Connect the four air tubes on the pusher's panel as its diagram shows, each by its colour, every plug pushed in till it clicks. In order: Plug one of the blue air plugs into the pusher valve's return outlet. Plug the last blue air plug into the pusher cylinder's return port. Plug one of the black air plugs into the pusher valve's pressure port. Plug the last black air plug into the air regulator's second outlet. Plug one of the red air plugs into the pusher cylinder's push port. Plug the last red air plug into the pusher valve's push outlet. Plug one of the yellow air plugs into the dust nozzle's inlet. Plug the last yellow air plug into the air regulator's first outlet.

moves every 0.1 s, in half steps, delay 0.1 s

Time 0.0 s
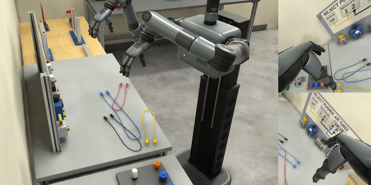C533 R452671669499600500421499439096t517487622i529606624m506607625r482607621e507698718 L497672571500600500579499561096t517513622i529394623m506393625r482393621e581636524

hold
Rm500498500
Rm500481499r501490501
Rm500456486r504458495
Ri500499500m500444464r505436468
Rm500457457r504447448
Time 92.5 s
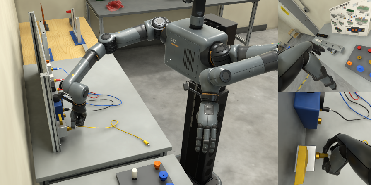C533 R422753559477582447511556582000t513535607i525556609m506545564r486543556e462674638 L560691474500600501513499599096t517513622i529394623m506393625r482393621e648630526

hold
R502500500t503509496i499490494
Rt500501500i500499500
R500500500t500499500i500501500
R502496500t500499500i500502500
R510478512502490502500t500498500i500502500
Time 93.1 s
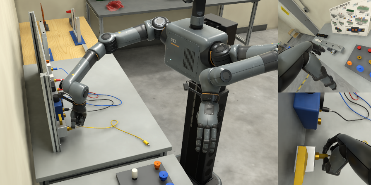C533 R422753559477582447511556582002t512533607i525557610m506545564r486543556e462674638 L560691474500600501513499599096t517513622i529394623m506393625r482393621e648630526

R522456522506480503500t500498499i500502499
R545446520509462508500t502493501i501508499m500499504r500499504
R567452512510448510500t503495500i501507499m500500506r500499505
R583464501512440512500t504497501m500500506r500500507
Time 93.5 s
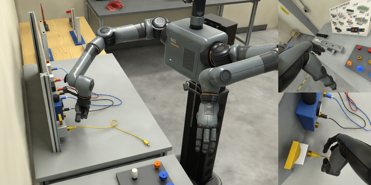C533 R429744562485583447491552585008t514529607i525562609m506544566r487542558e459668645 L560691474500600501513499599096t517513622i529394623m506393625r482393621e648630526

R593476492512438514500i500501500m500500506r500499506
R597486489509440516500m500500505r500499505
R597492489509440518500m500499504r500499504
R599496491507440518500r500499502
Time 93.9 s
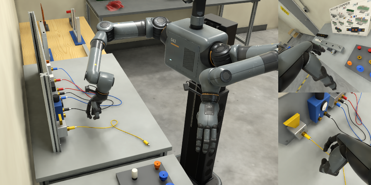C533 R450740561499587450448542575011t517527608i526565609m506544573r487541565e458662648 L560691474500600501513499599096t517513622i529394623m506393625r482393621e648630526

R599496491503442517500
R599498491501442516500m500500501
R599500489499440518500
R597506491497440518500
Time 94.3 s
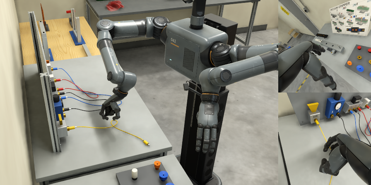C533 R472739559508588454416531544010t517527608i526565609m506543575r487540566e459658646 L560691474500600501513499599096t517513622i529394623m506393625r482393621e648630526

R593512490495440517500
R589524491493440517500
R583538492491440515500
R572554494489442514500
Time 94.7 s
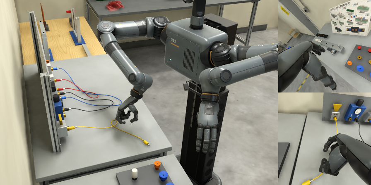C533 R492743557517588456402519501011t517527608i526565609m506544575r487540566e460659640 L560691474500600501513499599096t517513622i529394623m506393625r482393621e648630526

R564564495488444512500
R549556497490454508500e507526483
R533540498493468507500e504516487
R516520499495484503500
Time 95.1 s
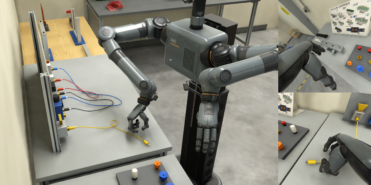C533 R505755556526587459408510463011t517527608i526565609m506544575r487540566e461664636 L560691474500600501513499599096t517513622i529394623m506393625r482393621e648630526

hold
hold
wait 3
R498500500
hold
